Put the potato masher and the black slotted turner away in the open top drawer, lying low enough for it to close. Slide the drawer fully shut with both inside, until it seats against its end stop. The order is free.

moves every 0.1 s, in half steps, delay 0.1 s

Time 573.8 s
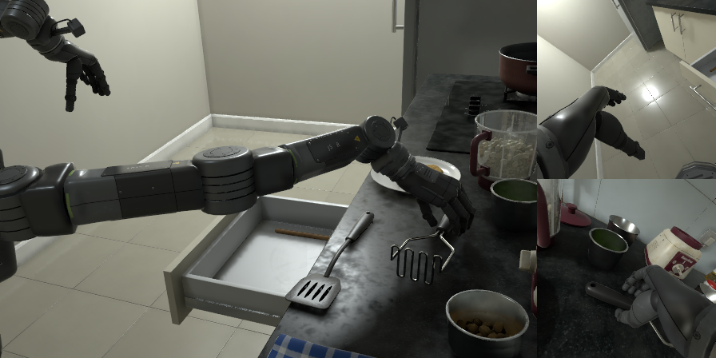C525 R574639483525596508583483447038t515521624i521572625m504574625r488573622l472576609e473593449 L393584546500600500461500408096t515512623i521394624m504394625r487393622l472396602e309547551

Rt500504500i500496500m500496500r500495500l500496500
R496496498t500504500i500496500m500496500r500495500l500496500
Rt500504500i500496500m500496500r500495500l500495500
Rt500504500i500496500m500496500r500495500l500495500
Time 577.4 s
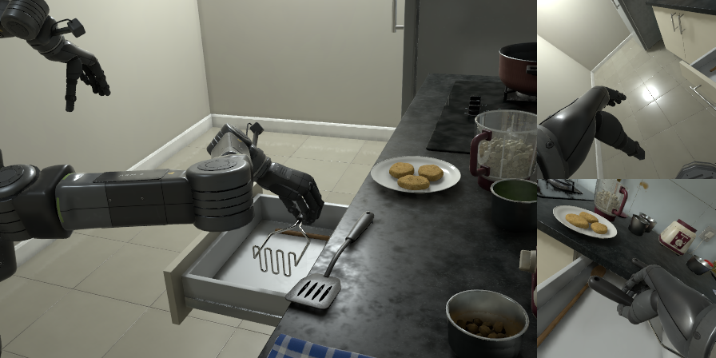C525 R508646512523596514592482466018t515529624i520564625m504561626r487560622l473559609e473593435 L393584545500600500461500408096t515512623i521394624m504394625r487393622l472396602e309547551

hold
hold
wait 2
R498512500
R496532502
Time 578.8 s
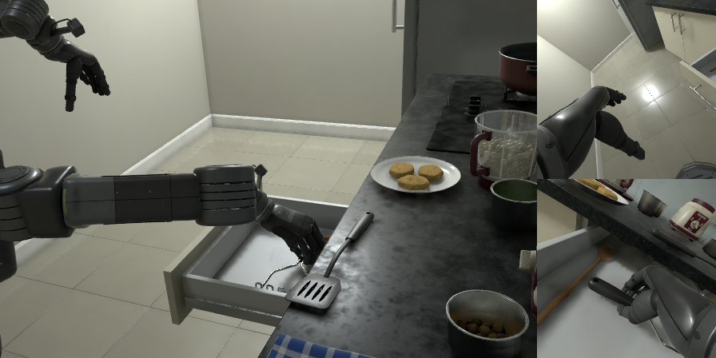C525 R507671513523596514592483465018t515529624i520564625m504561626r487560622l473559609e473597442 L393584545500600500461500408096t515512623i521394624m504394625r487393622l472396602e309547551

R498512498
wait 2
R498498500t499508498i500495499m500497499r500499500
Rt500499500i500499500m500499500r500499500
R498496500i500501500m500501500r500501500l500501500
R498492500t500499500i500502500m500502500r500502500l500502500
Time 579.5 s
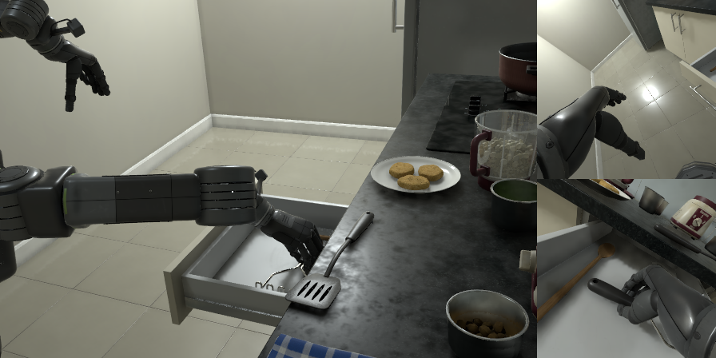C525 R507673512523596513592483465020t514527624i520564626m503562626r487560622l473559609e473598444 L393584545500600500461500408096t515512623i521394624m504394625r487393622l472396602e309547551

R498476500t500499500i500503500m500503500r500503500l500503500
R498454498t500498500i500503500m500503500r500503500l500504500
R498426498t500492500i500508500m500510500r500510500l500511500
R496406500t500488500i500512500m500514500r500517500l498519500
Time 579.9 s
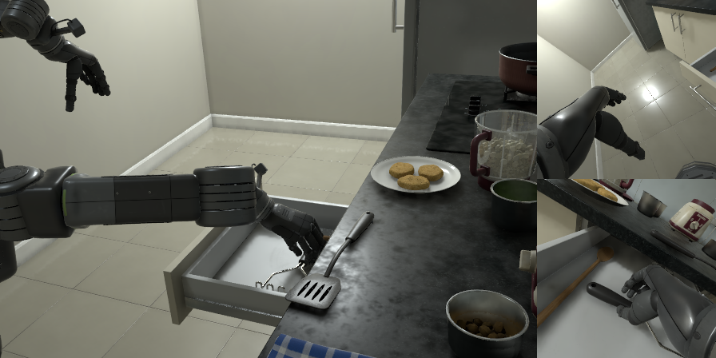C525 R508668512523596513592483465026t514526624i520568626m503565626r487563622l473563609e473597442 L393584546500600500461500408096t515512623i521394624m504394625r487393622l472396602e309547551

R498392500t501490500l499516500e498474480
R498390500l500510499
R500386498m501502500
R503388494i501500500
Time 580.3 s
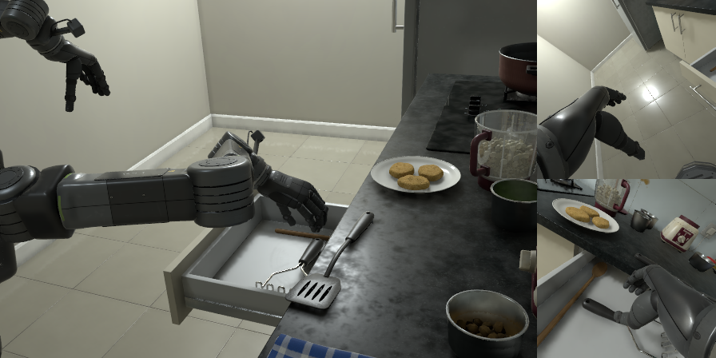C525 R507648512523596514592483465049t515515624i520579626m503578626r487579622l472581609e473593437 L393584546500600500461500408096t515512623i521394624m504394625r487393622l472396602e309547551

R517398478500504504500
R534416456499508510500
R552446434498510516500
R562474421498512518500
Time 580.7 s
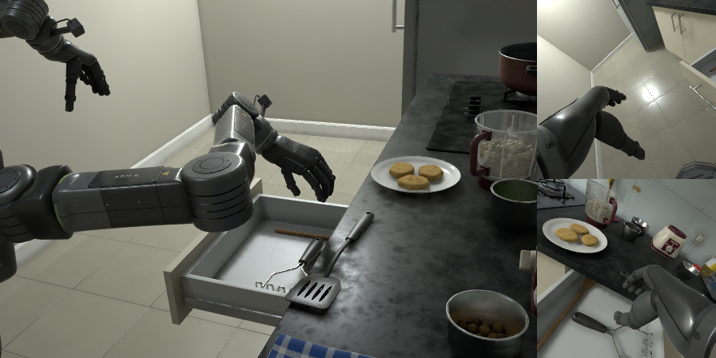C525 R512629507519597513592487462049t515514624i521579626m504579626r487579622l472581609e472590433 L393584546500600500461500408096t515512623i521394624m504394625r487393622l472396602e309547551

R567492415498512520500
R564496419498512518500
R553504432499510512500
R541512447497506506500
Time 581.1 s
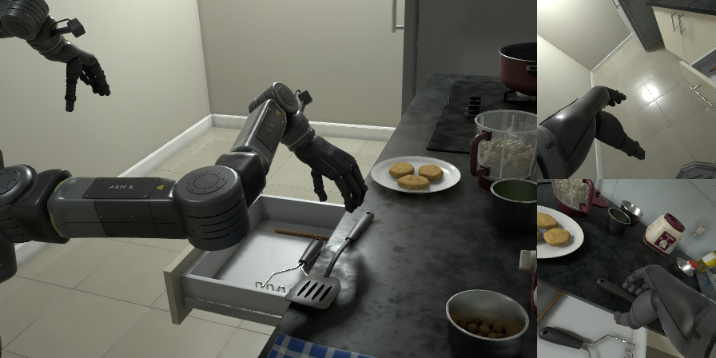C525 R525628491507599510589498455049t515514624i521579626m504579626r487579622l472581609e471593424 L393584545500600500461500408096t515512623i521394624m504394625r487393622l472396602e309547551

R527516463
R517514476500500500500
R508506487
hold
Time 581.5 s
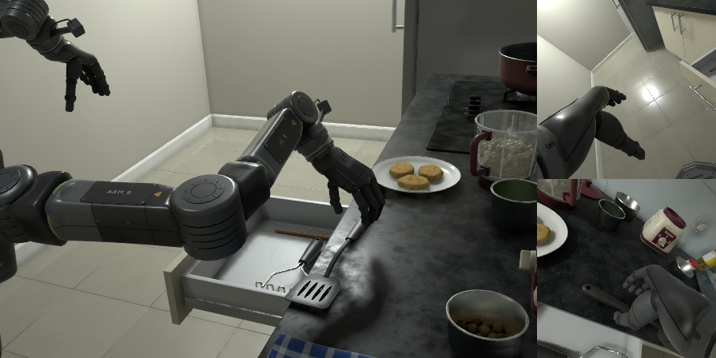C525 R530631484505599509589500454049t515514624i521579626m504579626r487579622l472581609e470594421 L393584545500600500461500408096t515512623i521394624m504394625r487393622l472396602e309547551

hold
hold
R496512500t500505500i500494500m500494500r500495500l500493500
R494526499500502500500
R494538497t500505500i500494500m500494500r500495500l500494500
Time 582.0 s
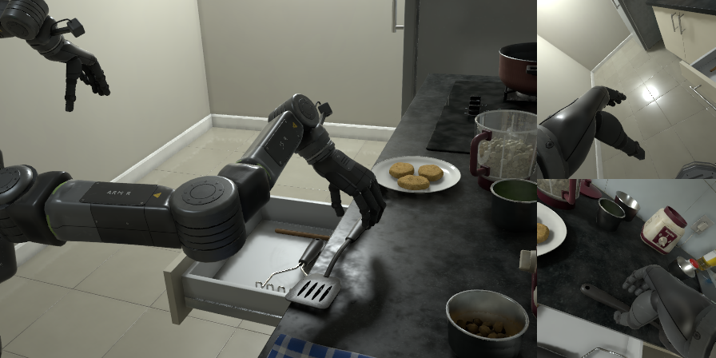C525 R531633483505599509589500454044t515516624i521576626m504576626r487577622l472578609e469595420 L393584546500600500461500408096t515512623i521394624m504394625r487393622l472396602e309547551

R496538498t500504500i500494500m500494500r500495500l500494500
R496534498t500504500i500494500m500494500r500494500l500494500
R496522498t500504500i500494500m500494500r500494500l500495500
R496510498500500500500t500505500i500494500m500494500r500494500l500495500
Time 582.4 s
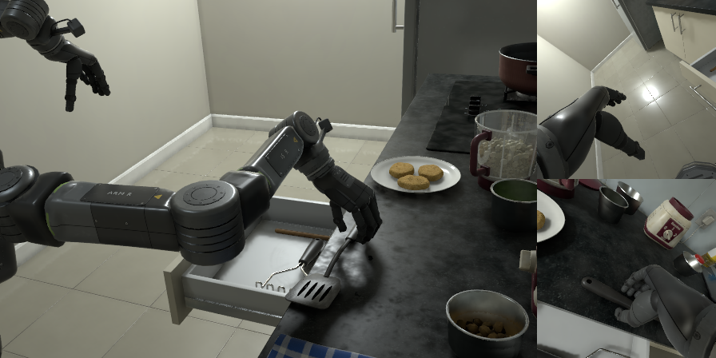C525 R530640483505599509588500453033t515521625i521569626m504569626r487571622l472571609e469596420 L393584545500600500461500408096t515512623i521394624m504394625r487393622l472396602e309547551

Rt500505500i500494500m500494500r500494500l500495500
Rt500505500i500494500m500494500r500494500l501495500
Rt500505500i500493500m500494500r500494500l501495500
Rt499505500i500493500m500494500r500494500l500495500
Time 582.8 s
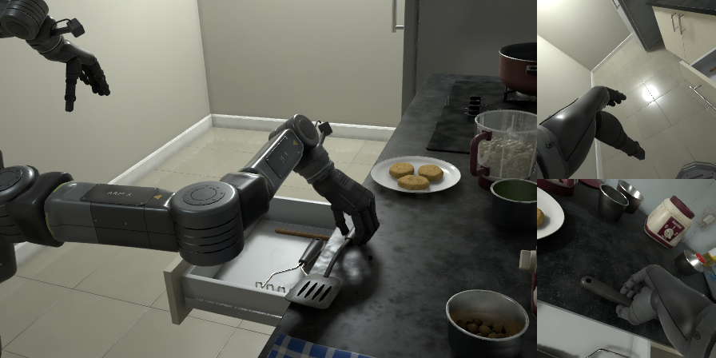C525 R530641483505599509588500453019t516527625i521561626m504561626r487563622l472564609e469596419 L393584545500600500461500408096t515512623i521394624m504394625r487393622l472396602e309547551

Rt499500499i500499499m500494499r500494500l500496500
Rt500507498i499496498m500499499r500493500l500493500
Rt501514496i499493497m500499498
Rt502521494i499491497m500498498r501497499
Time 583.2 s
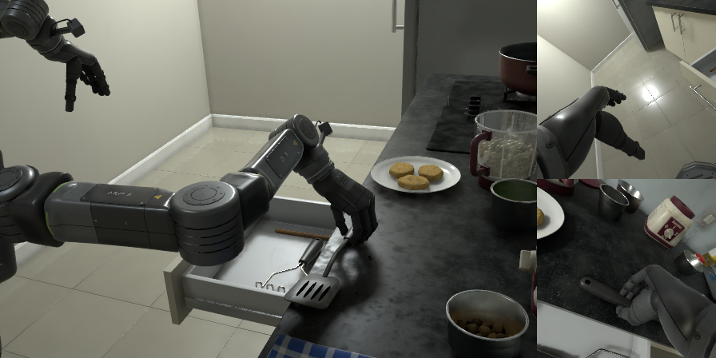C525 R530641483505599509588500453017t515526625i521559625m504558625r487557623l472557609e469596419 L393584545500600500461500408096t515512623i521394624m504394625r487393622l472396602e309547551

Rt502521494i500491497r501495498
Rm500497499
Rt501519495i499490497r501496498
hold
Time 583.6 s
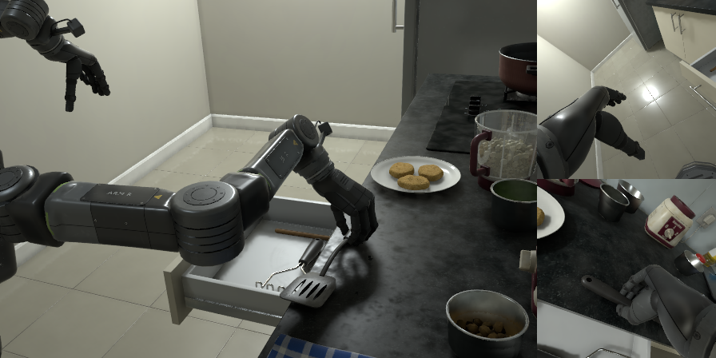C525 R530642483505599509588500453016t516528624i522559626m504558625r487556623l473555609e469596419 L393584545500600500461500408096t515512623i521394624m504394625r487393622l472396602e309547551

hold
R498476500
R494454503
R481430522500498500500
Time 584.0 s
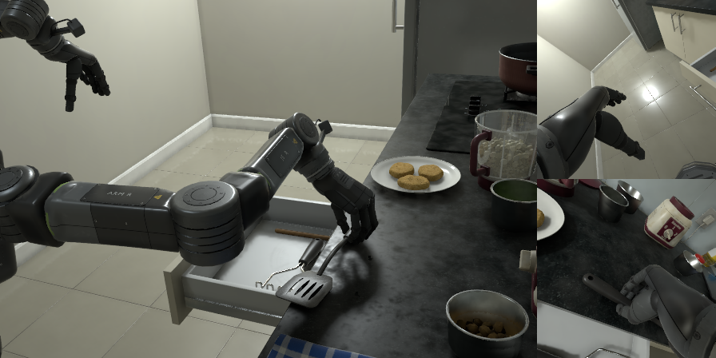C525 R530639483505599509588500453016t516529624i520560626m504559625r488556622l473555609e469596419 L393584545500600500461500408096t515512623i521394624m504394625r487393622l472396602e309547551

R462426544500496500500e511478529
R443444572500494500500e513472544
R429472586500494500500e514472554
R424494593498492500500e513476562
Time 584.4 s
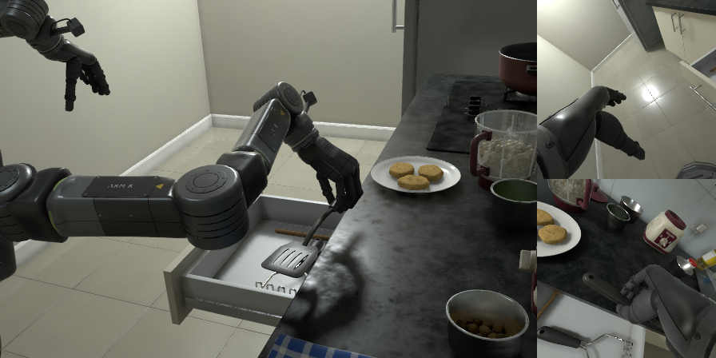C525 R522628493505599510589500455016t516529624i520560626m504559625r488556622l473555609e471592424 L393584545500600500461500408096t515512623i521394624m504394625r487393622l472396602e309547551

R424496595498492500500e512476568
R424498595500492500500t499518495i500488496e507474571
R424496593500494500500e503474577
R422498593500492500500e498476578
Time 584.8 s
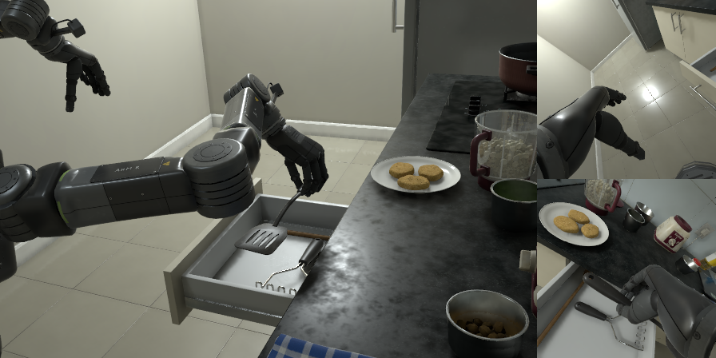C525 R508628512505599509592499460016t516529625i521560626m504559625r488556622l473555609e472587438 L393585546500600500461500408096t515512623i521394624m504394625r487393622l472396602e309547551

R424506592500492502500e496484584
R434530581500494502500e493492576
R445556568500494502500
R465570540
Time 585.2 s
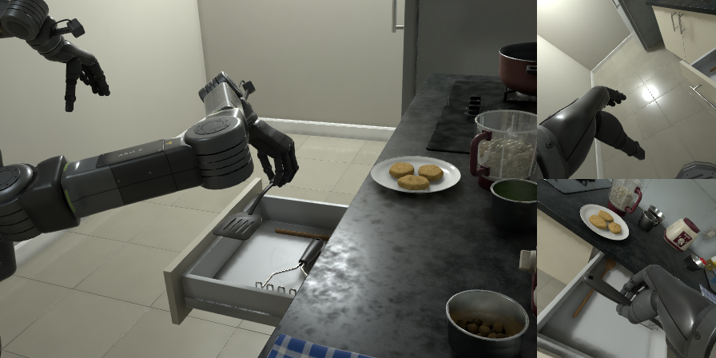C525 R494632530504600509593500464016t516528625i521559626m504559625r488556622l473555609e472584454 L393584546500600500461500408096t515512623i521394624m504394625r487393622l472396602e309547551

R482574518
R495556505
R498536502
R496516498
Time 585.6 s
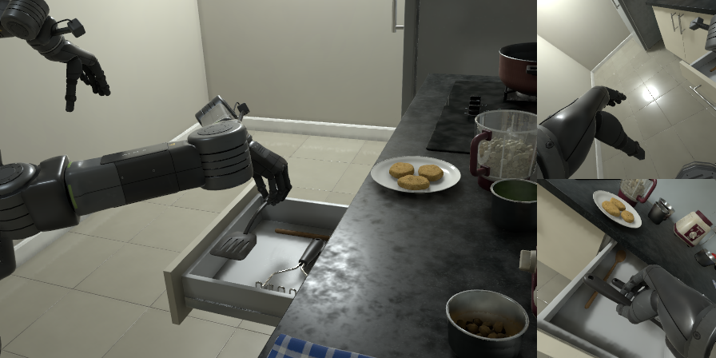C525 R491645534503600509594500465016t516528625i521559626m504559625r488556622l473555609e471588460 L393584545500600500461500408096t515512623i521394624m504394625r487393622l472396602e309546551

R496502498
hold
hold
hold
hold
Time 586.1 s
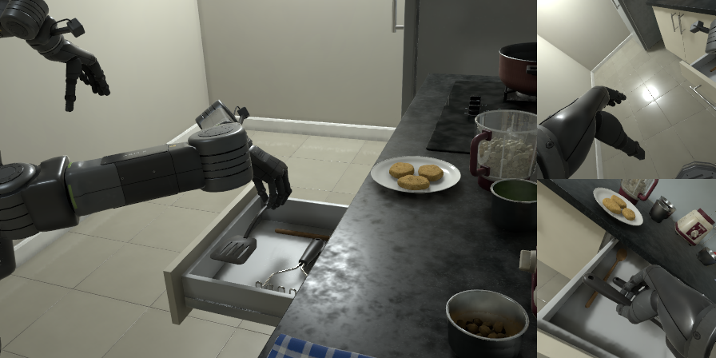C525 R491647534503600509594500466016t516528625i521559626m504559625r488556622l473555609e471589460 L393584546500600500461500408096t515512623i521394624m504394625r487393622l472396602e309546551

hold
hold
R500496500
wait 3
R496512498
R495530495
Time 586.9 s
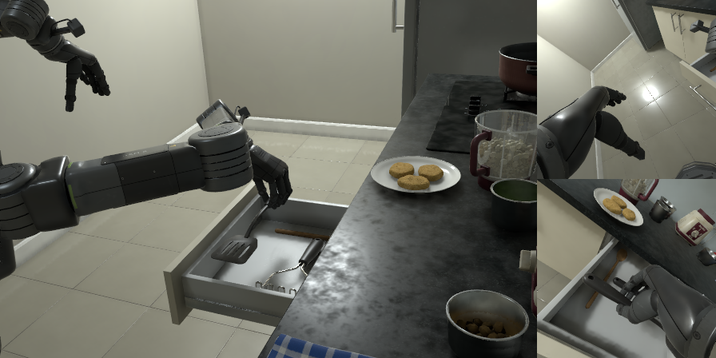C525 R491647534503600509594500466016t516528625i521559626m504559625r488556622l473555609e471589460 L393584546500600500461500408096t515512623i521394624m504394625r487393622l472396602e309546551

R495556495e502514504
R497568496
R496572498t498518494m500498499r500497498
R496564498
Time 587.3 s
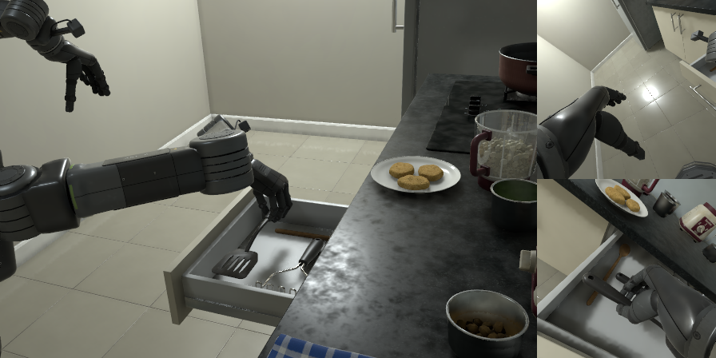C525 R490657534503600509594500466016t516528625i521559626m504559625r488556622l473555609e472592461 L393585545500600500461500408096t515512623i521394624m504394625r487393622l472396602e309547551

R496552498
R498538498
R498528498
R498520498
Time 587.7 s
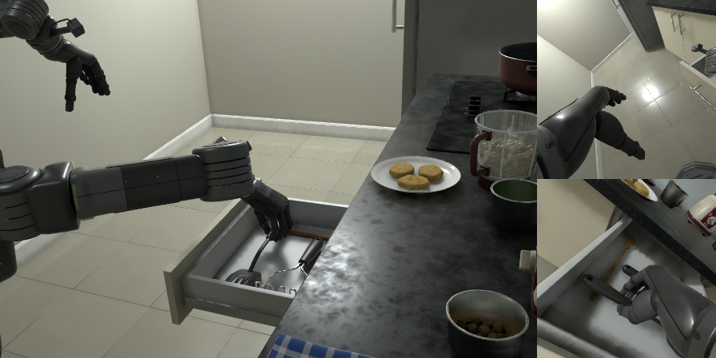C525 R490669533503600509594500466016t515529624i521559626m504559625r487557622l473555609e471596463 L393584545500600500461500408096t515512623i521394624m504394625r487393622l472396602e309547551

R498510500
hold
hold
hold
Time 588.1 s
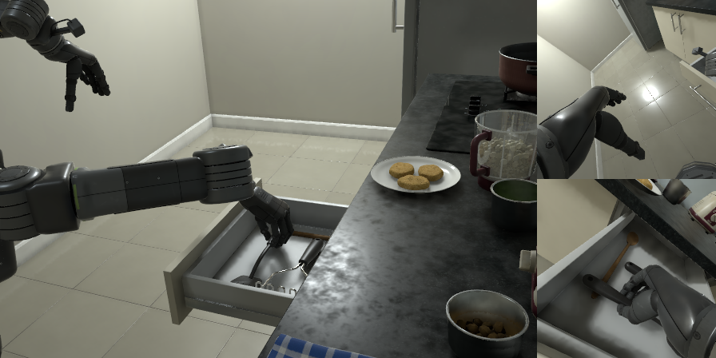C525 R490672533503600509594500466016t515529624i521559626m504559625r487557622l473555609e471598463 L393584545500600500461500408096t515512623i521394624m504394625r487393622l472396602e309547551

Rt500509498i500494498m500499500r500498499
R498494500t500499500i500499500m500499500r500499500
R498492500i500501500m500501500r500501500l500501500
R498488500t500499500i500502500m500502500r500502500l500502500
R496476498t500499500i500503500m500503500r500503500l500503500e500486498
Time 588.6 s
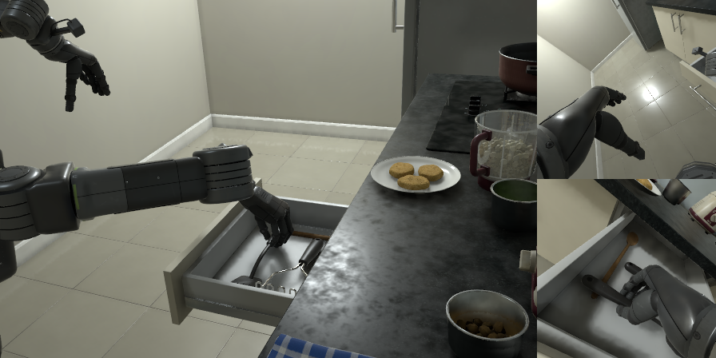C525 R490672534503600509594500466019t515526625i521560626m504559625r487558622l473555609e471597463 L393584546500600500461500408096t515512623i521394624m504394625r487393622l472396602e309547551

R498456498t500498500i500503500m500503500r500503500l500504500
R498426500t500493500i500510500m500509500r500512500l500512500
R496408502i500510499m500510500r500513500l500512501
R485396506502500502500t500497500l500510501
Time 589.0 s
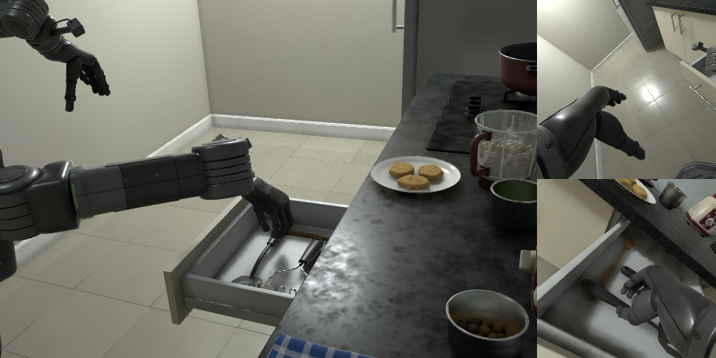C525 R490664533503600509594500466026t515524625i521565626m504564625r487563622l472561609e471594462 L393584545500600500461500408096t515512623i521394624m504394625r487393622l472396602e309547551

R468402514502500504500l500509500e495462507
R440430527501500510500
R414460542500502516500
R401488548502502520500
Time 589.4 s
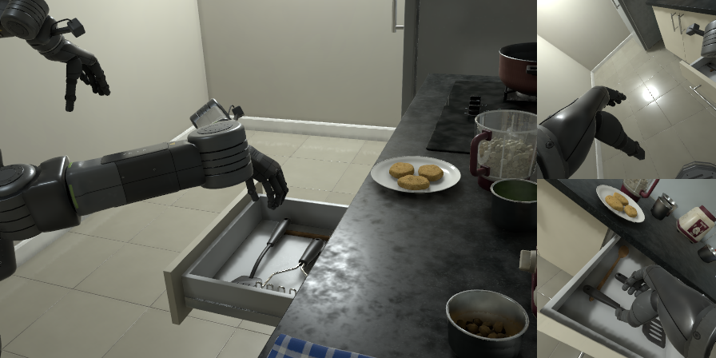C525 R485645536500599511594504466037t515521625i521573625m504572625r487573622l472574609e471587462 L393584545500600500461500408096t515512623i521394624m504394625r487393622l472396602e309546551

R399494550502502520500
R401496548502502518500e478496562
R399498548502502518500e477496560
R399498548502502518500e472498563
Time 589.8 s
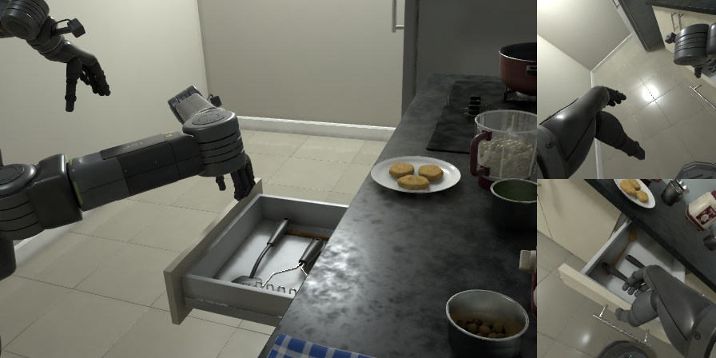C525 R467644545488599511592515464037t515521625i521573625m504572625r487573622l472575609e467587474 L393585546500600500461500408096t515512623i521394624m504394625r487393622l472396602e309547551

R399502548502502520500e470504561
R408522545502502518500e471514555
R419548538502500516500e474526549
R445574525503500512500
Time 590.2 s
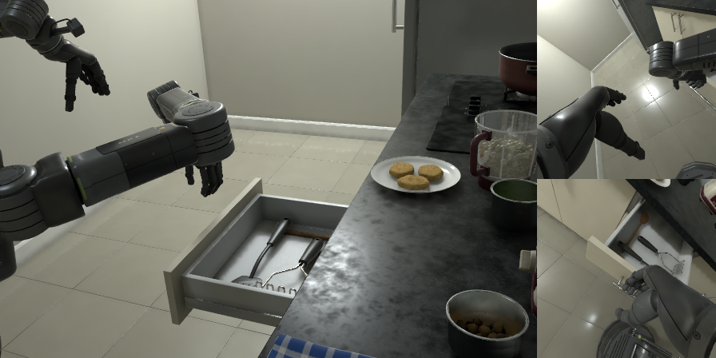C525 R445646556475596513588528463037t515521625i521573625m504572625r487573622l472575609e462587486 L393584545500600500461500408096t515512623i521394624m504394625r487393622l472396602e309547551

R470590512
R492586503
R498570498
R500548498
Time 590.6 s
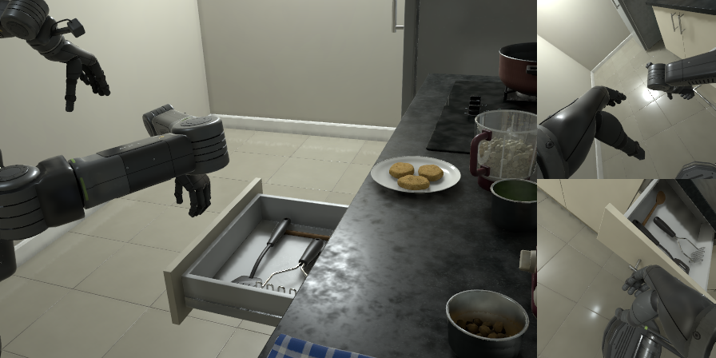C525 R437660560469594513587533463037t515521625i521573625m504572625r487573622l472575609e459596491 L393584546500600500461500408096t515512623i521394624m504394625r487393622l472396602e310547551

R500532498
R500516498500500500500
hold
R498498500
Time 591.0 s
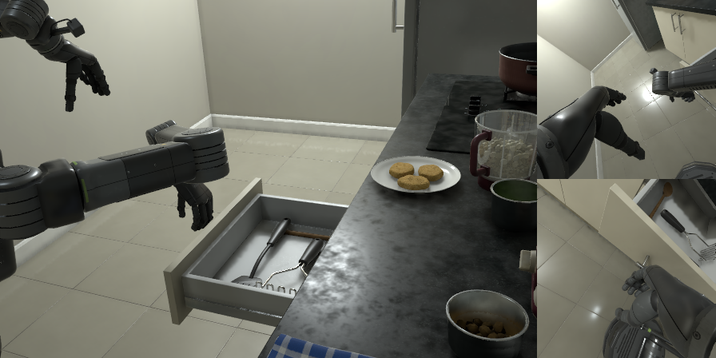C525 R438670560469594513587534463037t515521625i521573625m504572625r487573622l472575609e459600491 L393584545500600500461500408096t515512623i521394624m504394625r487393622l472396602e309547551

hold
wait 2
R513498492
R530498486e515494478
R549498476500502500500e520492470
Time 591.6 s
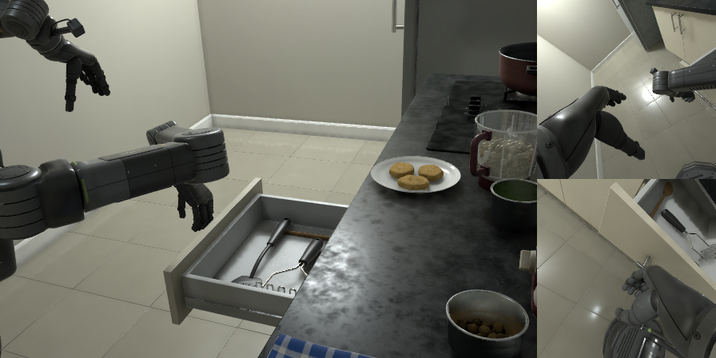C525 R438671560469594513587534463037t515521625i521573625m504572625r487573622l472575609e459600491 L393584546500600500461500408096t515512623i521394624m504394625r487393622l472396602e309547551

R562498471498502498500
R583504462497502494500m500504500
R602506456497500492500m500508501
R611506451497500492500m500510501
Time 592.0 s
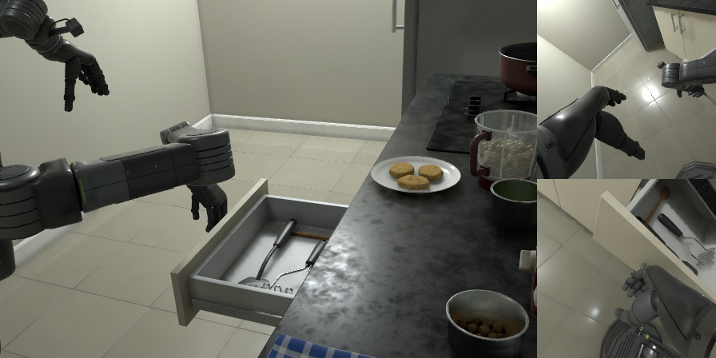C525 R449670555471595513587532463033t515521625i521573625m504565624r487573622l472575609e463599485 L392584546500600500461500408096t515512623i521394624m504394625r487393622l472396602e309547551

R609506453497500492500m500511501e525494447 L500498498
R607506453497500492500m500510501e520494452
R607506453497500494500e518496454
R607506453497500494500m500507501e515500456 L498496500
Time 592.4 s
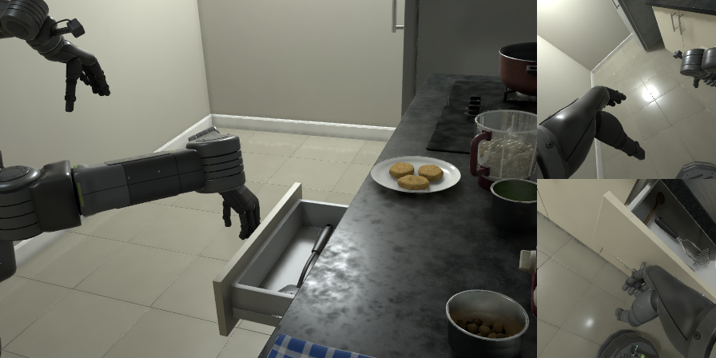C525 R470671546477597510589525462036t515521625i521573625m504572625r487573622l472575609e468598475 L393584545500600500461500408096t515512623i521394624m504394625r487393622l472396602e310547551

R607506453497500492500e513502461
R607504453497500492500e511502463
R603504452497500492500e508504469
R598504456497500494500m500504501e505504472
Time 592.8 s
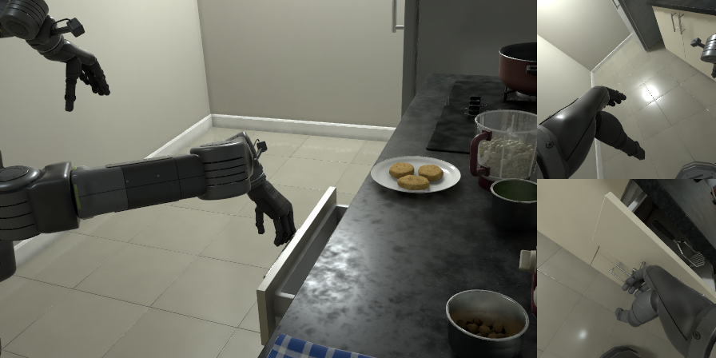C525 R491672537482598508590520461038t515521625i521573625m504574625r487573622l472575609e470598467 L393584546500600500461500408096t515512623i521394624m504394625r487393622l472396602e310547551

R587504460497500494500m500503501e504506482
R569502466e504504486
R554502472500500496500
R543500477500500498500m500501500
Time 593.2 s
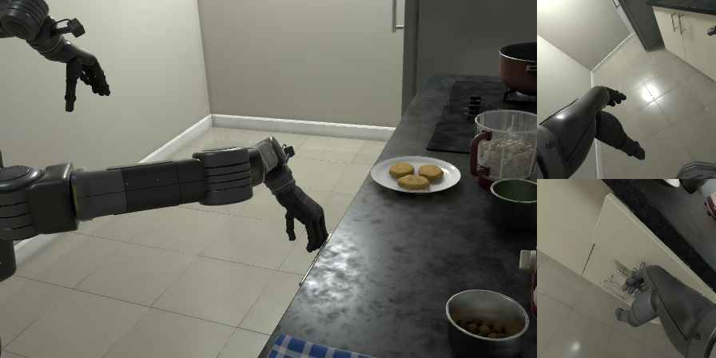C525 R508673530486599506591515461038t515521625i521573625m504575626r487573622l472575609e471598463 L393584546500600500461500408096t515512623i521394624m504394625r487393622l472396602e309547551

R537500480
R532500482m500501500
R528500485
R517500490m500501500
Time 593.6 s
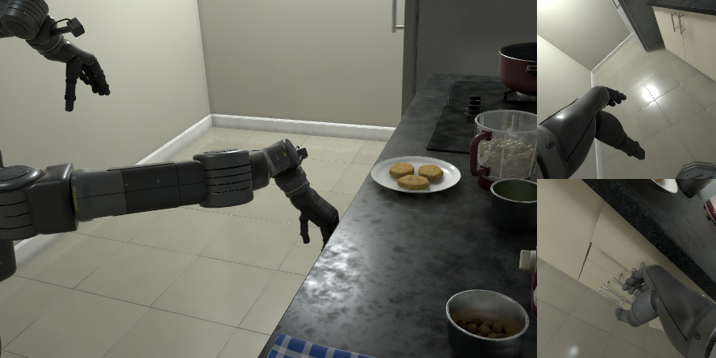C525 R515673526487599505591514461037t515521625i521573625m504574626r487573622l472575609e471599462 L393584546500600500461500408096t515512623i521394624m504394625r487393622l472396602e309547551

Rm500499499
Rm500499499
R498496498
Rm500499500
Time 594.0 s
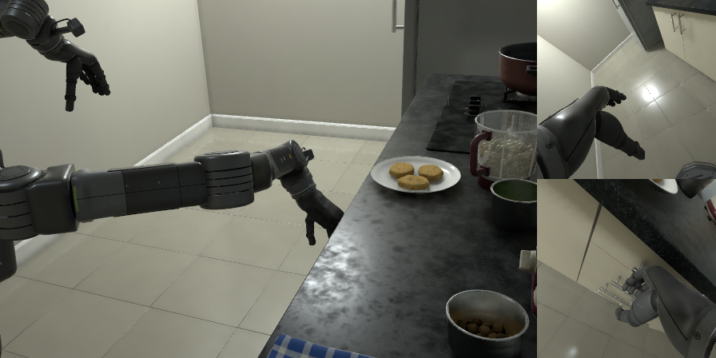C525 R518673525487599506591514461037t515521625i521573625m504573625r487573622l472575609e472599462 L393584546500600500461500408096t515512623i521394624m504394625r487393622l472396602e309547551

R488494503t500495500i500506500m500506500r500505500l500506500
R470492512t500489500i500511500m501514500r500511500l500511500
R445482523t500484500i500515500m500518500r500514500l500515499
R423470533i500511500m500511500r500512499
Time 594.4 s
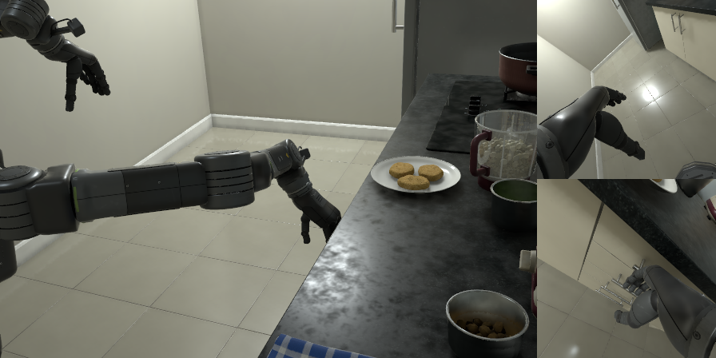C525 R514673527487599506591514461052t515514625i521581625m504582625r487581622l472584610e472599461 L393584545500600500461500408096t515512623i521394624m504394625r487393622l472396602e309547551

R417458534e497480512
R428454529e496478514
R445458521e497480512
R462470514
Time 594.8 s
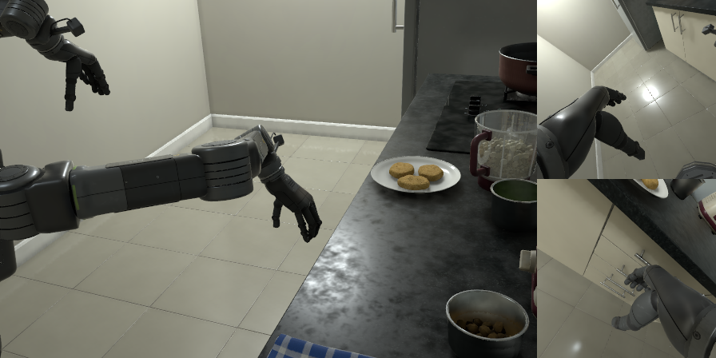C525 R500665533487599506591514461070t515504625i521589625m504589625r487590621l472591608e471596463 L393584546500600500461500408096t515512623i521394624m504394625r487393622l472396602e309547551

R477480507
R488488503
hold
hold
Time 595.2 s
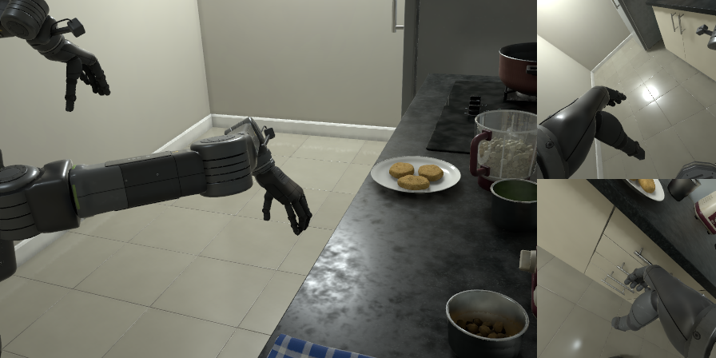C525 R496662535487599506591514461070t515504625i521589625m504589625r487590621l472591608e471594464 L393584546500600500461500408096t515512623i521394624m504394625r487393622l472396602e309547551

hold
hold
hold
hold
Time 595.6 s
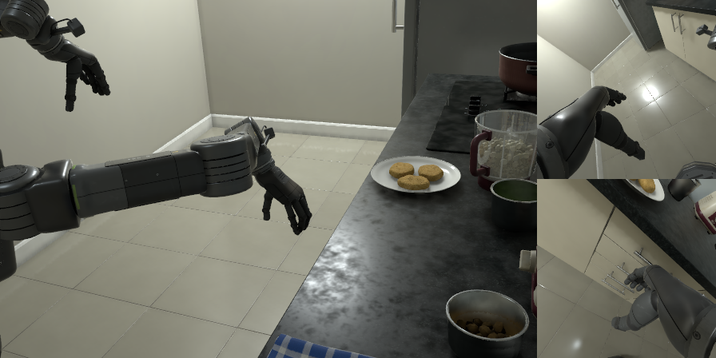C525 R496662535487599506591514461070t515504625i521589625m504589625r487590621l472591608e471594464 L393584546500600500461500408096t515512623i521394624m504394625r487393622l472396602e309547551

hold
hold
hold
hold
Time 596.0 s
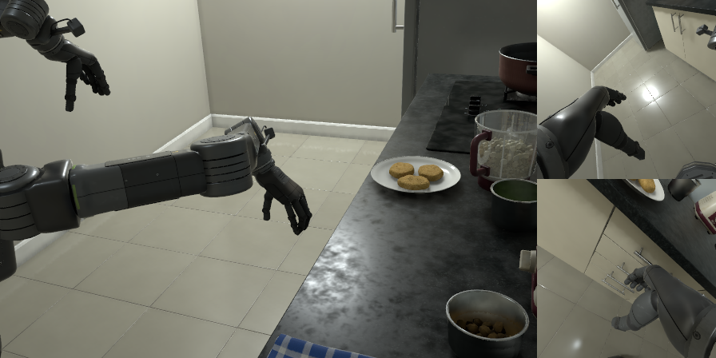C525 R496662535487599506591514461070t515504625i521589625m504589625r487590621l472591608e471594464 L393584546500600500461500408096t515512623i521394624m504394625r487393622l472396602e309547551

done
